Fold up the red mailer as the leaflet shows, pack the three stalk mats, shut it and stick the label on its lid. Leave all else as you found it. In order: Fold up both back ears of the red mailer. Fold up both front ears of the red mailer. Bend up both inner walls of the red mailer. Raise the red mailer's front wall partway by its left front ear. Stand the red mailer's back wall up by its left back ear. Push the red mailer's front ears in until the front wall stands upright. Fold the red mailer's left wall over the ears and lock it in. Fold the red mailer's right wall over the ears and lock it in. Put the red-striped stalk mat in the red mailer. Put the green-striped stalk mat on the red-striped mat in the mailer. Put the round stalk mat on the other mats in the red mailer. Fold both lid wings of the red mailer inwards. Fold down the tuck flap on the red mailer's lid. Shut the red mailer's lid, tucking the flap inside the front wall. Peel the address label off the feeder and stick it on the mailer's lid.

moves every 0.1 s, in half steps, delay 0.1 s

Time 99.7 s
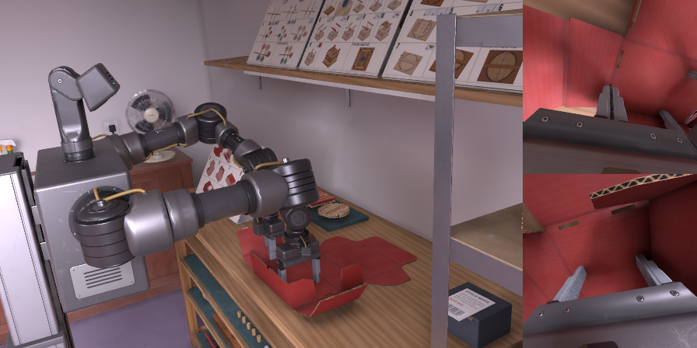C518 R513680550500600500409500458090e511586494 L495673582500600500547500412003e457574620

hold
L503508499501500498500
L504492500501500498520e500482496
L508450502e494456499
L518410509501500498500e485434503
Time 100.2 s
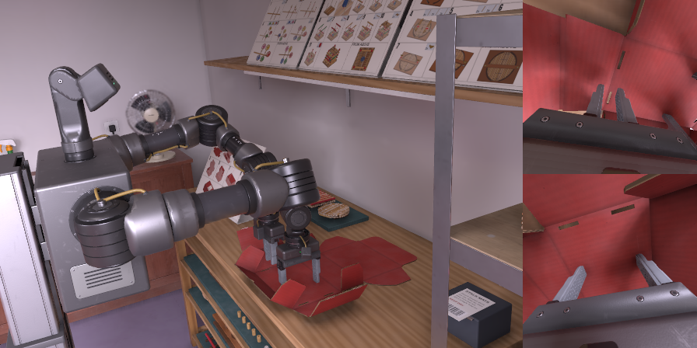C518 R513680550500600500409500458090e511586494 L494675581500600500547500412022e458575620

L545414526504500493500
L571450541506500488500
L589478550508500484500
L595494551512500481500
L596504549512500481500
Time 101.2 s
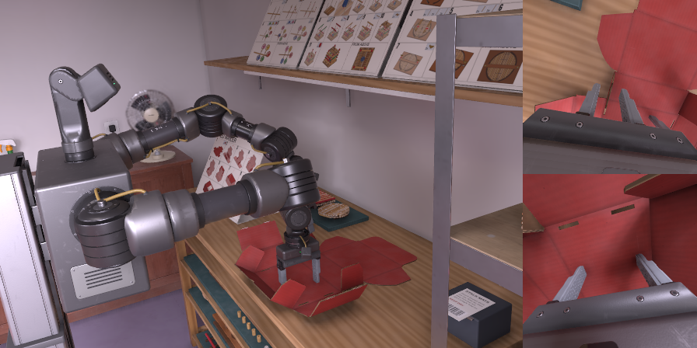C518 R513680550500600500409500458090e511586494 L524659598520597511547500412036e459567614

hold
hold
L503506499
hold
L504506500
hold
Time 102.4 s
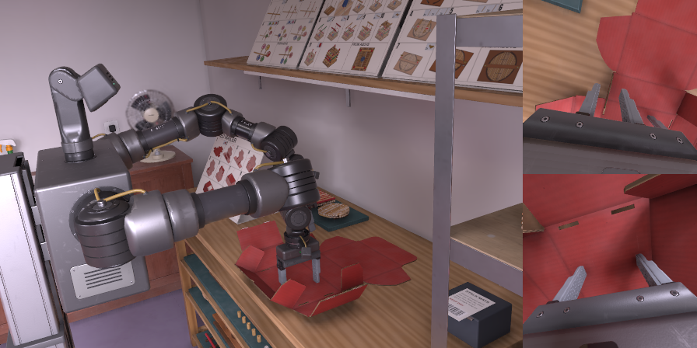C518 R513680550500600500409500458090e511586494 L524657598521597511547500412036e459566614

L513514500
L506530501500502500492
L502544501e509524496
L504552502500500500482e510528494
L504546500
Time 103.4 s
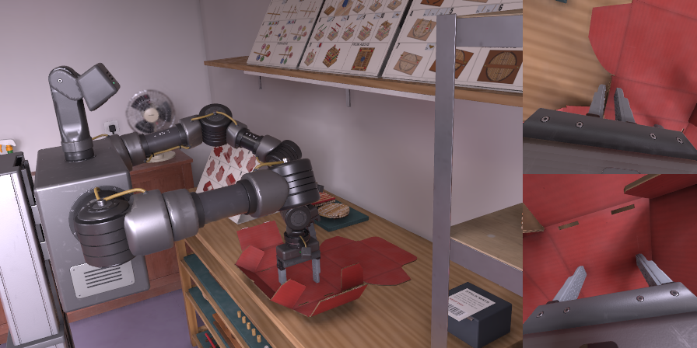C518 R513680550500600500409500458090e511586494 L526669597520597510544500410018e462574612

hold
hold
hold
L502502501
L495494497
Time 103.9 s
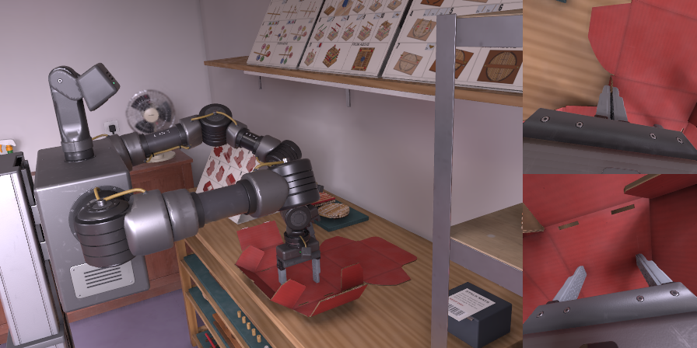C518 R513680550500600500409500458090e511586494 L526669597520597510544500410002e462574612

L484486492
L468478484500500500500
L456474477501500498500
L443480471
L433490463500502500500
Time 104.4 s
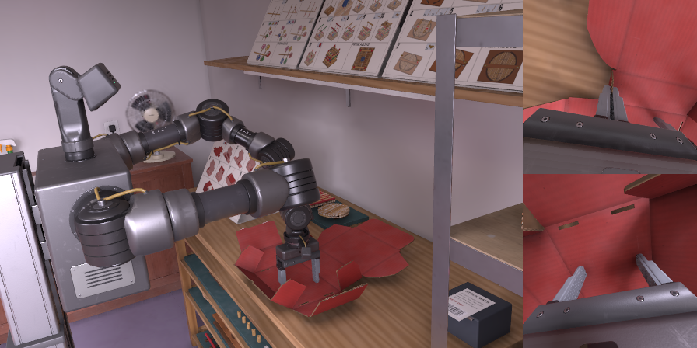C518 R513680550500600500410500457091e511585494 L522666595523597511545500411003e459570616

L429506459500502500500
L431524460e497500505
L440540464498504504500
L452550471499504502500
L467552481
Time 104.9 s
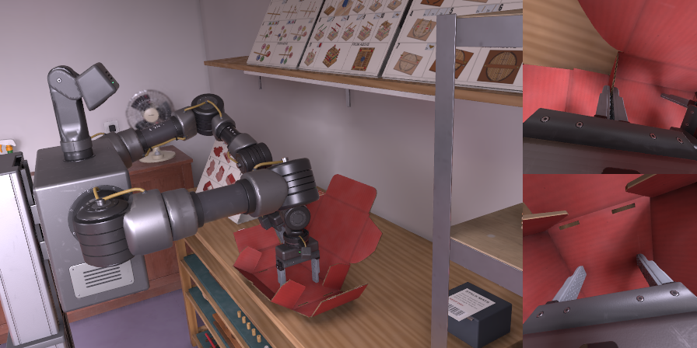C518 R512680550500600500410500456092e511586495 L505666587528595514545500411002e457568619

L480552487498502504500
L492538494
hold
L506518501
hold
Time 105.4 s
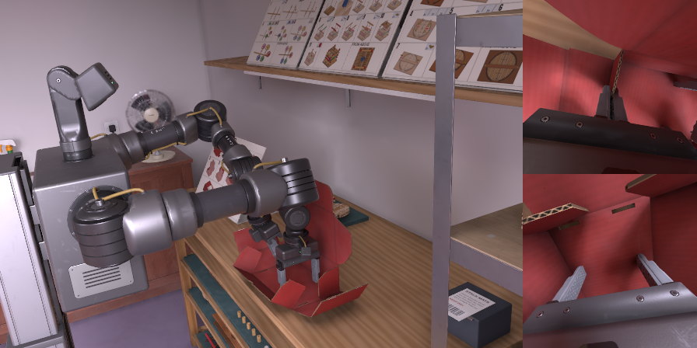C518 R512680550500600500410500456092e511586495 L499672584529595514545500411003e458572619

hold
R502498496500502500469
R499470493501502498500
R491428478505500489500e514438460
R480400456511498479500e515404440
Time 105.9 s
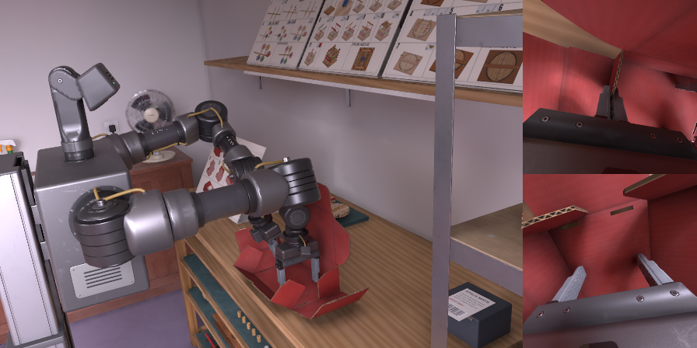C518 R512678549500600500410500457086e511584493 L500673584529595514544500410003e458572619

R471400433513496475500e511392427
R470418419513496475500
R472446400512496477500
R477474396512496477500e506458427
R493506431506498485500e504482462
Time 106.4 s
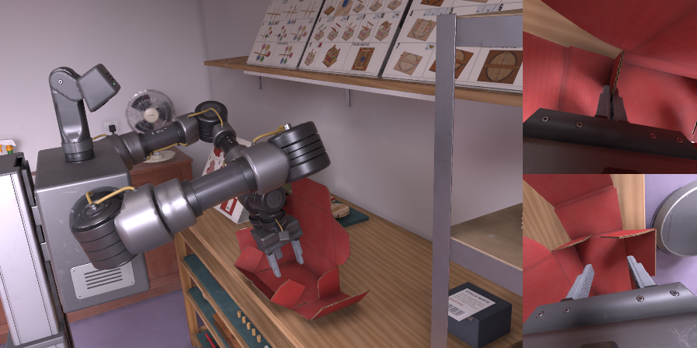C518 R505656531521597511414524456061e515562474 L500673584528595514544500410002e458572619

R508524480500500496500
R526522511495500506500
R535510520494500512500
R543504522492500516500
R544510523491500518500
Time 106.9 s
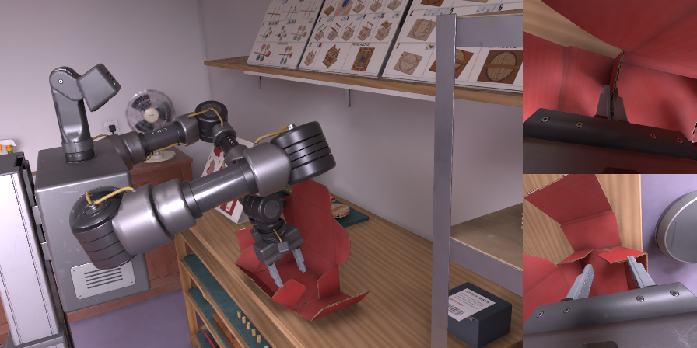C518 R508657525524596512415527455061e516562468 L500673584528595514544500410002e458572619

R548516525491500518500
R546522524492500516500
R541526521493500514500
R534530517493500514500
R523532512494500512500
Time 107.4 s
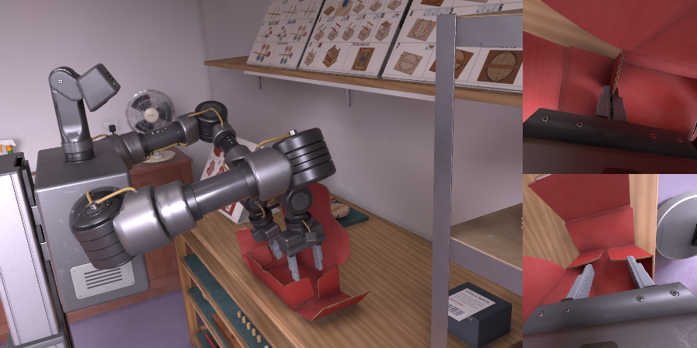C518 R518659530508600504412509454060e516566472 L500673584528595514544500410002e458572619

R512532506495500511500 L500512500499500502514
R504528502497500505500
hold
R503524499501500498500
L498498499
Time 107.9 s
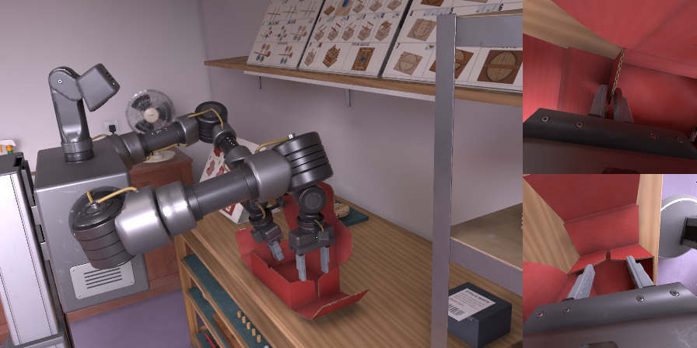C518 R521662532500600500412500453058e516568476 L500674584528595514544500410017e458573619

L488458496
L479414496e479424505
L469396511
L464406531500500500497
L455436562503500499500
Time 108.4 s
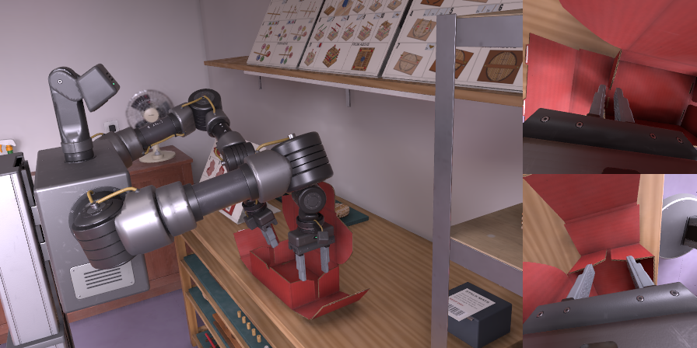C518 R521662532500600500412501453059e516568476 L495659584528595513544500410016e454561621

L447464585505498496500
L444482600504498493500
L449492600504498493500e417496583
L453514595504498493500e423514575
L465538581504498493500
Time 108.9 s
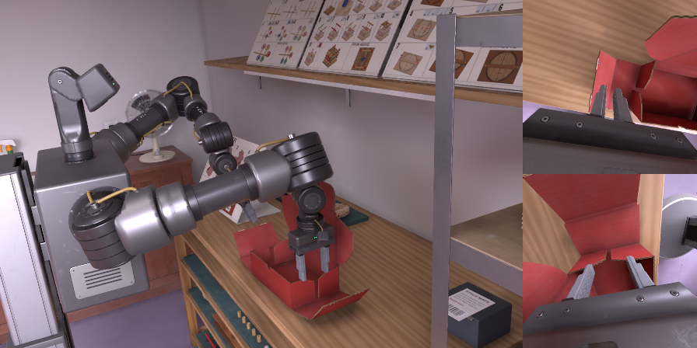C518 R521662532500600500412501453059e516568476 L481649605533593516545500411013e435554640

L489574553505498494500
L510594523505498494500
L516568504
L509528500
L504504500501500498500
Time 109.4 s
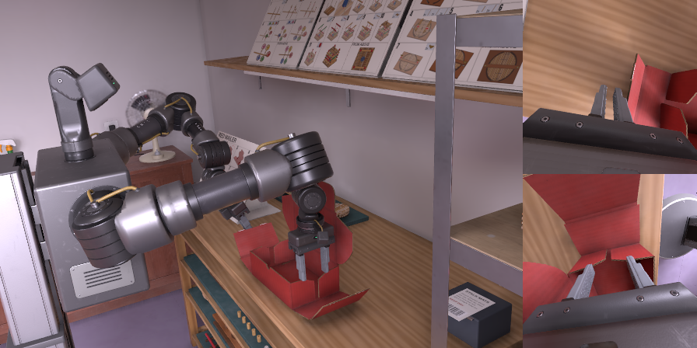C518 R521662532500600500412501453059e516568476 L478665617538590520546500411013e430568649

hold
hold
L518516482486500493513
L532528465472500485531
L536526456462500483500e453554539
